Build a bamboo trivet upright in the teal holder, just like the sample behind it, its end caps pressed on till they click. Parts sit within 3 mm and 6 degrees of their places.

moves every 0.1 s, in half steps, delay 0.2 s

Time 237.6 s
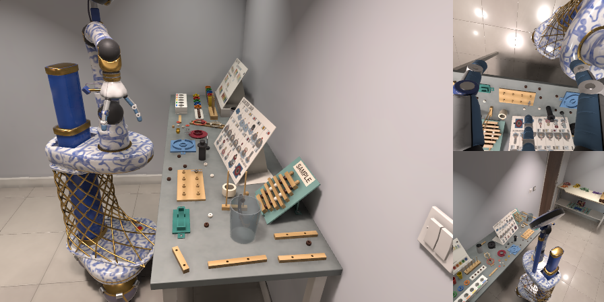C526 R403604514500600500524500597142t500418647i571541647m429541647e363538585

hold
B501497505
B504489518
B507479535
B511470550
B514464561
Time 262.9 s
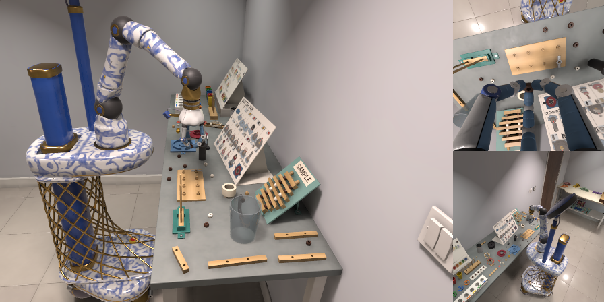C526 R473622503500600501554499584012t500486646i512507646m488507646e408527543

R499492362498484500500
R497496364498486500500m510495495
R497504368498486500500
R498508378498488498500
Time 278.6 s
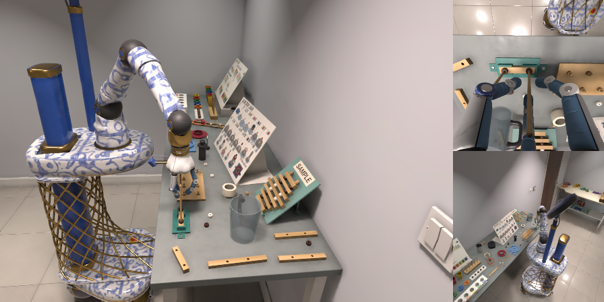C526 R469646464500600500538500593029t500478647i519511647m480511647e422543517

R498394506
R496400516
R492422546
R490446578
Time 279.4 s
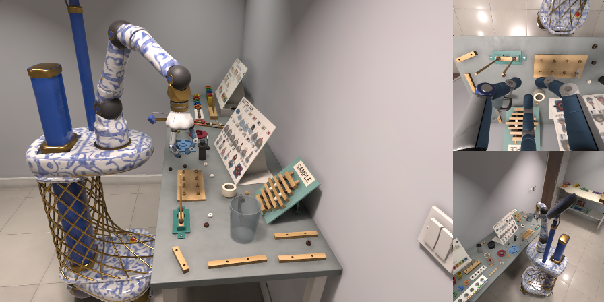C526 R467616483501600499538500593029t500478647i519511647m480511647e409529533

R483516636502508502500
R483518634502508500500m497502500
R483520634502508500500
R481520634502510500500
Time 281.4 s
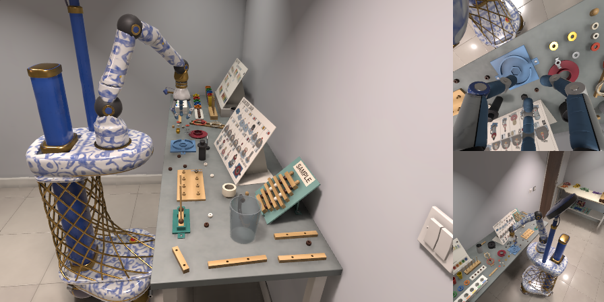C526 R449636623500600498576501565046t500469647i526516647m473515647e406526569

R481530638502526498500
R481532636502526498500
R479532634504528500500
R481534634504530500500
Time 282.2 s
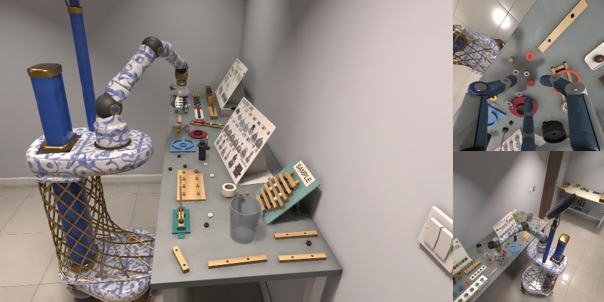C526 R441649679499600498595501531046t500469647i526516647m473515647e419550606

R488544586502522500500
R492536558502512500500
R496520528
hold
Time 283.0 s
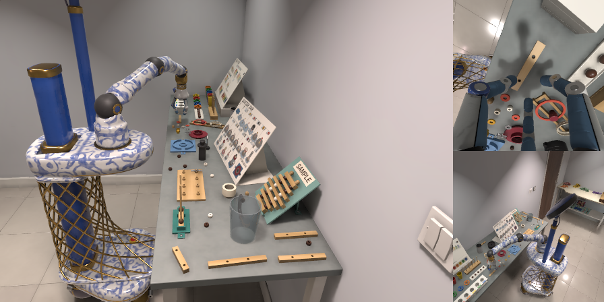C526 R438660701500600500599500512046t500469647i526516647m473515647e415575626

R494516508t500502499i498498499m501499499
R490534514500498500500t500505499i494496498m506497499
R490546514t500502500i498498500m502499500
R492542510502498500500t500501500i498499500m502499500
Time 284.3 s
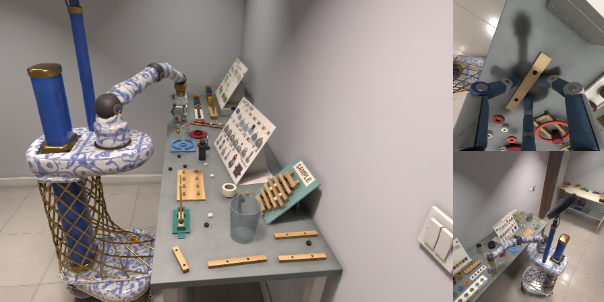C526 R436671704500600500599500514038t500473646i523514647m476513647e415583629

Rt500504500i496498500m504497500
Rt500504500i496498500m505497500
Rt500499500i495497500m505497500
Rm500500499
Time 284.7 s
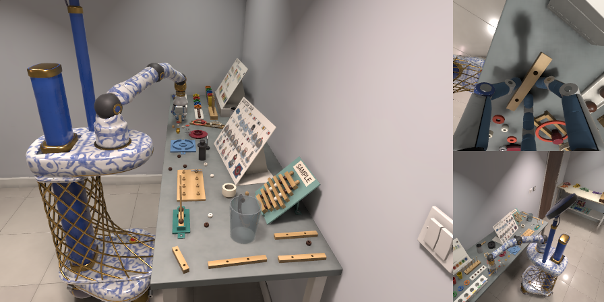C526 R436671704500600500599500514026t500478646i518511647m483510647e415583629

Ri495497500
Ri495497500m498501500
Ri495496500
Rt500503499i497498498m503498499
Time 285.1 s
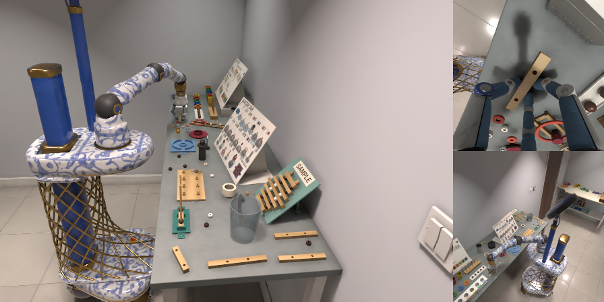C526 R436671704500600500599500514023t500476647i514509647m484509646e415583629

Rt500507498i495496496m508495497
Rt500510496i492494494m511493494
Rm508494495
Rt500510496i494493496m505495497
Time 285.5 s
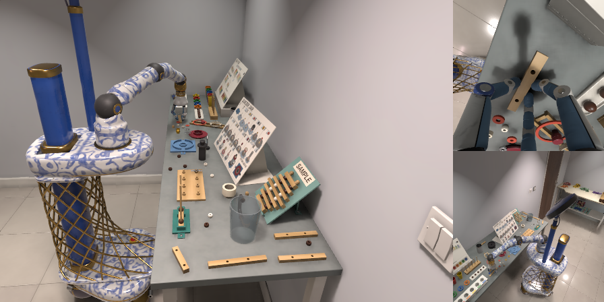C526 R436672704500600500599500514018t500477646i510507646m487509645e415583629

Rt500509497m500496500
Ri494494496m504496498
hold
R500490500
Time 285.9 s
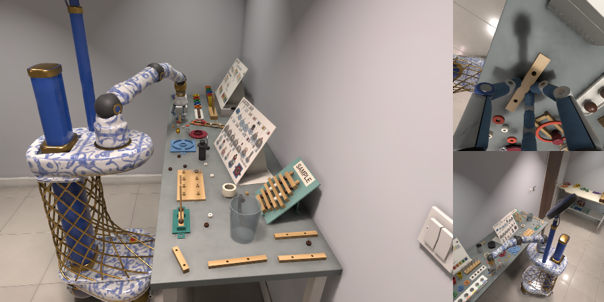C526 R436672704500600500599500514013t500478646i507507644m491507644e415583629

R500470498
R504454480i496493497m504495497
R510448452
R516448420
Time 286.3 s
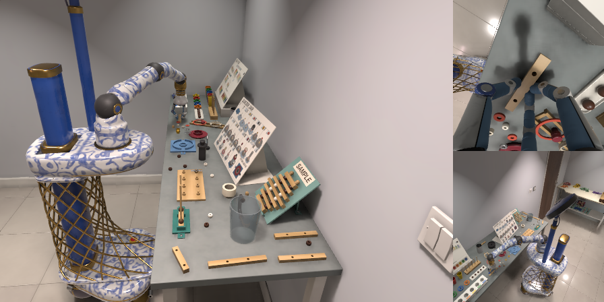C526 R436669704500600500599500514013t500478646i506507644m491507644e414582629

R522452392
R524460374498500500500
R525464368
R523468368
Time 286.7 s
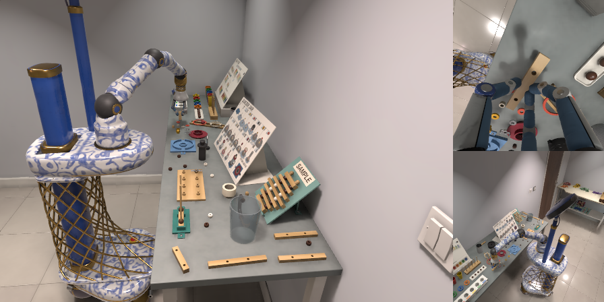C526 R438659689500600501599500514012t500478647i505507644m492507643e417561617

R523470368
R525472368
R525474370
R525476368
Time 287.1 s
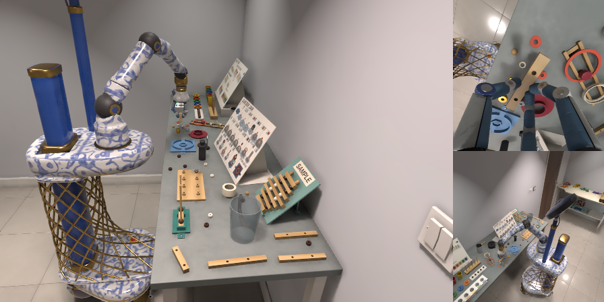C526 R443652662500600501599499514012t500478647i505507644m492507643e417543598

R525476368
R525474368
R523474368
R523476368
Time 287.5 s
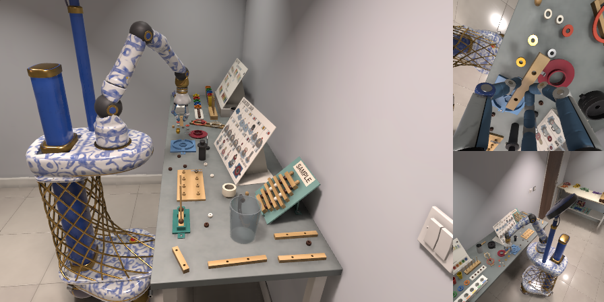C526 R448646634500600501599499514012t500478647i505507644m492507643e412532581

R525476368
R525476368
R525476368
R525476368
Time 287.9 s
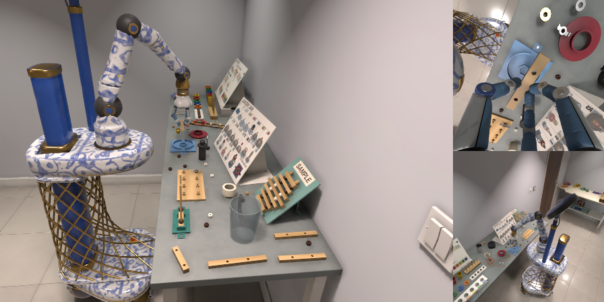C526 R453641607500600501599499514012t500478647i505507644m492507643e404525567

R525476368
R525476368
R525474368
R527474368
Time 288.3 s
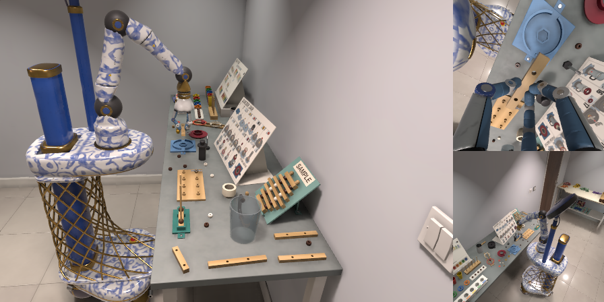C526 R458636576500600501599500514012t500478647i505507644m492507643e395522558

R525476368
R525476366
R525476366
R525478368
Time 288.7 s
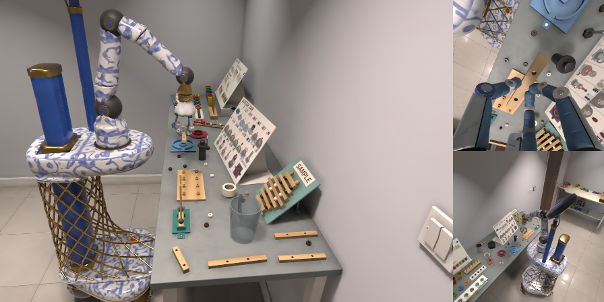C526 R463631552500600501599499514012t500478647i505507644m492507643e395522555

R525478368
R525478366
R523478366e544518456
R523478366e544522450
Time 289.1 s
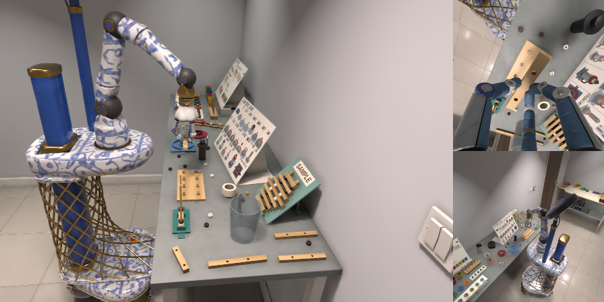C526 R468626521500600501599500514012t500478647i505507644m492507643e403524547

R523478366498500500500
R519482366
R515488366
R511494366
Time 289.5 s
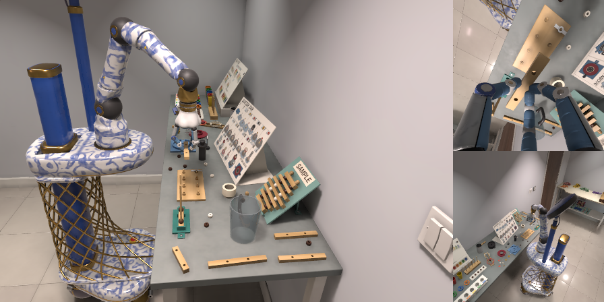C526 R472622496500600501599500514012t500478647i505507644m492507643e409528539

R510498372
R508502392
R506504422
R504502454
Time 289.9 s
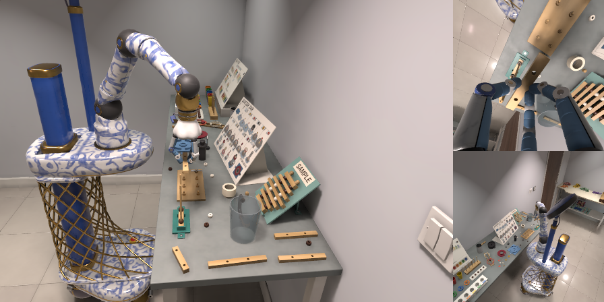C526 R474620468500600501599500514012t500478647i505507644m492507643e419537525

hold
hold
hold
hold
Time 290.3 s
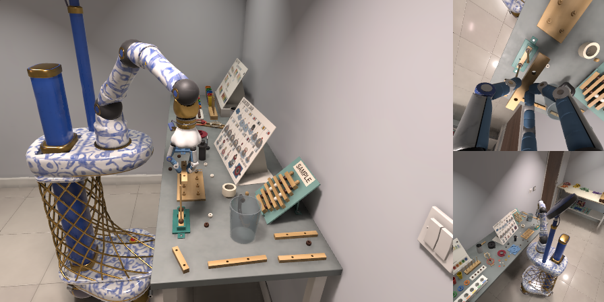C526 R475621457500600501599500514012t500478647i505507644m492507643e422543518

hold
hold
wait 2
R494508498498502504500
R486518498498502506500
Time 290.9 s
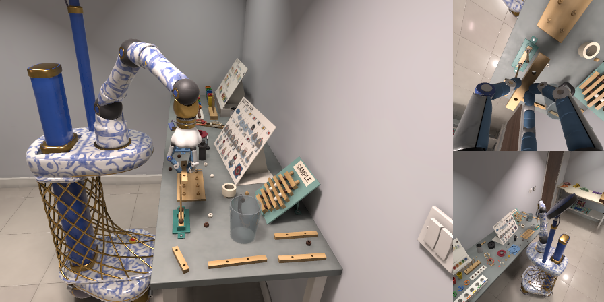C526 R475621457500600500599500514012t500478647i505507644m492507643e422543518

R486524500498500506500
R488524500498500506500
R492520500
R496516500
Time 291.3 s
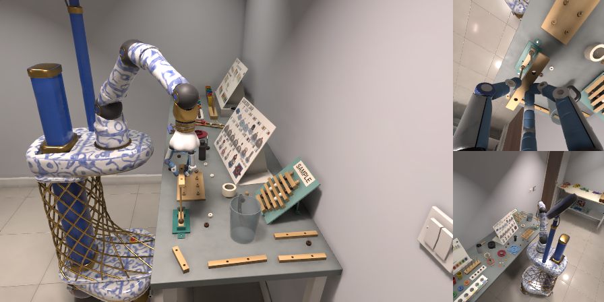C526 R472625457497600499599504514012t500478647i505507644m492507643e422543518

R500508500
hold
hold
hold
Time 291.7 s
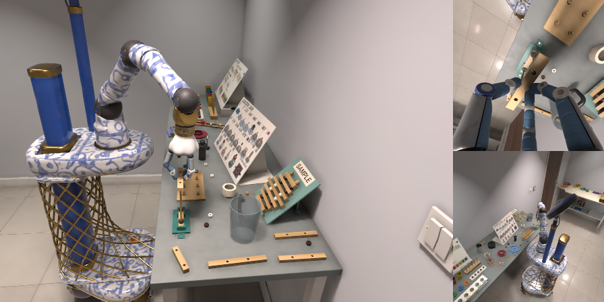C526 R472627457495600498599505513012t500478647i505507644m492507643e423544518

R500516500
R500534500
R500550500
R500556500
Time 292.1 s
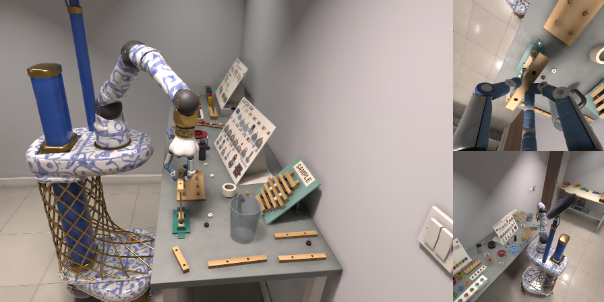C526 R472631457495600498599505513012t500478647i505507644m492507643e424544517

R500558500
R500558500
R500552500
R500542500i497494497m503496498
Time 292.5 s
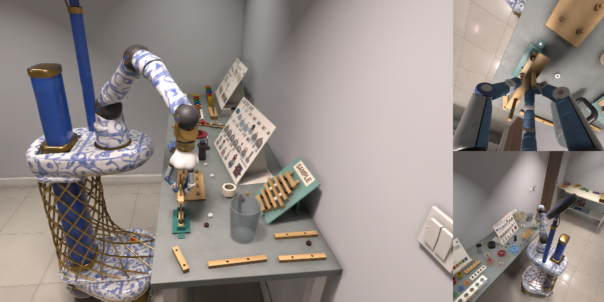C526 R472642457495600499599505513012t500478647i505507644m492507643e426547516

R500524500t500505497i502497499m498499500
Rt500499499i512503502m490504502
Rt500494500i519507503m484507503
Rt500493501i520507503m484507503
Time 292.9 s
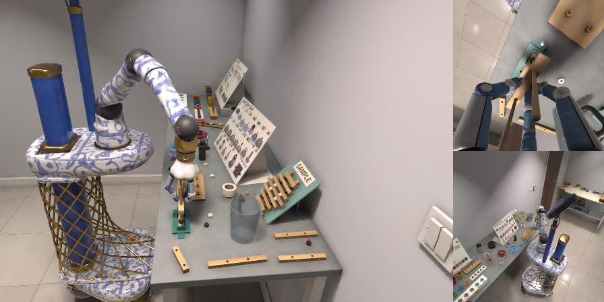C526 R472649457495600498599505513014t500477646i507508644m490508643e428550514

Ri514506502
Ri506503500m495502501
Ri501501500
hold
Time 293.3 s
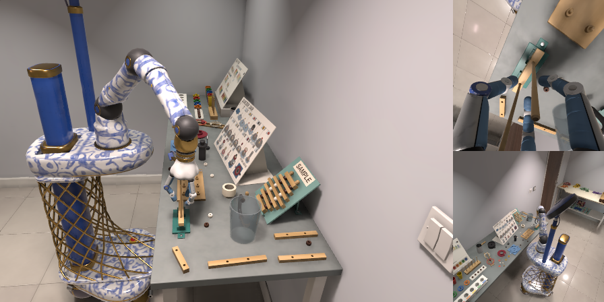C526 R472649457495600498599505513042t500471647i525514647m475514646e428550514

hold
R500480500
R500456500
R498428500
R498406500
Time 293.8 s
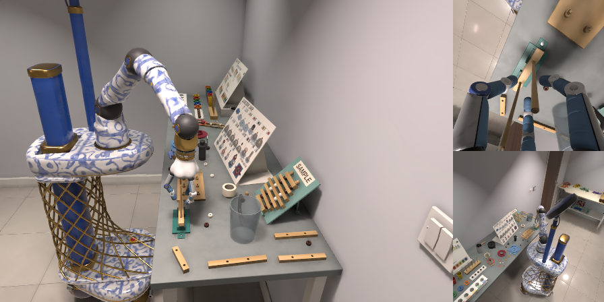C526 R472645457495600498599505513043t500471647i525515647m474514647e427548515

R498398502
R498402508
R496418530500496500500
R494438556500492500500t500504500i498499500m503499500
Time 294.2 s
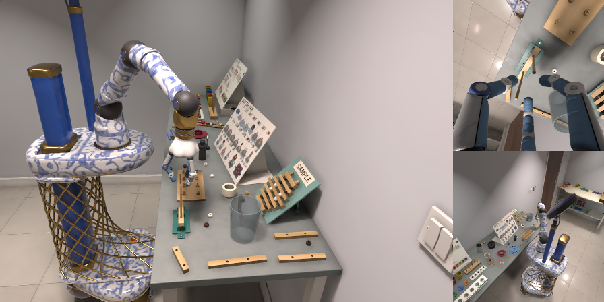C526 R472627457496600498599505513043t500471647i525515647m474514647e423544518

R492466588502484500500t500504499i497498499m503498499
R488492612504476500500t500507497i492496497m508496497
R486516622502472500500t500501500i499500500m501500500
R486534624502472498500t500503499i497498499m504498499
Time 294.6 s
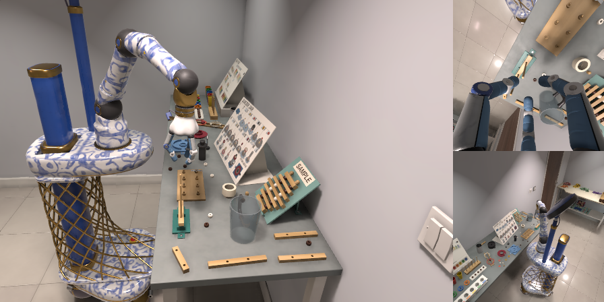C526 R471616471496600498598504522037t500474647i524514646m477513646e417536526

R488546622504474500500t500498502i502501502m498501502
R488554618504476500500t500501500i498499500m502499500
R488558616502478500500t500498501i501501501m498501501
R488560616502480498500
